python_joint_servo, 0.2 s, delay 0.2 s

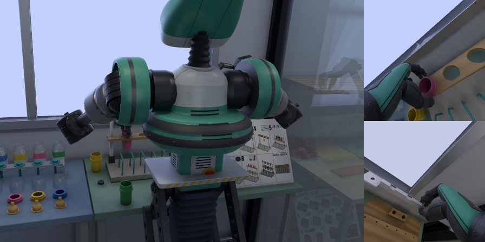R joints 39 51 -12 97 46 -77 15, 577 -384 339, 16 -1 -99, 99 -4 16, 3, tips 16 38 124, 24 55 125, 6 56 124, -10 43 56, -22 41 51. L joints 49 29 -55 92 25 -74 49, 570 104 162, 1 0 -100, -100 1 -1, 64, tips 15 -7 124, 24 -86 125, 6 -86 125, -10 -41 63, -22 -40 57. Torso joints 355. Base. Camera -945 391 724, 89 -33 -31, -32 -94 6
right.servo_j([0.686, 0.889, -0.218, 1.688, 0.797, -1.338, 0.262])
right.gripper.move(0.003)
right.move_thumb(0.016, 0.038, 0.124)
right.move_index(0.024, 0.055, 0.125)
right.move_middle(0.006, 0.056, 0.124)
right.move_ring(-0.010, 0.043, 0.056)
right.move_little(-0.022, 0.041, 0.051)
left.servo_j([0.847, 0.514, -0.955, 1.600, 0.443, -1.285, 0.851])
left.gripper.move(0.064)
left.move_thumb(0.015, -0.007, 0.124)
left.move_index(0.024, -0.086, 0.125)
left.move_middle(0.006, -0.086, 0.125)
left.move_ring(-0.010, -0.041, 0.063)
left.move_little(-0.022, -0.040, 0.057)
torso.move(0.355)
base.move(0.000, 0.000, 0.000)

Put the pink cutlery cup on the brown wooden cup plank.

right.servo_j([0.687, 0.890, -0.217, 1.689, 0.797, -1.339, 0.262])
right.gripper.move(0.000)
right.move_thumb(0.019, 0.058, 0.116)
right.move_index(0.022, 0.045, 0.121)
right.move_middle(0.006, 0.049, 0.121)
right.move_little(-0.021, 0.041, 0.051)
left.servo_j([0.849, 0.516, -0.953, 1.605, 0.445, -1.291, 0.850])
left.gripper.move(0.065)
left.move_thumb(0.015, -0.006, 0.124)
left.move_ring(-0.010, -0.041, 0.065)
left.move_little(-0.021, -0.039, 0.060)
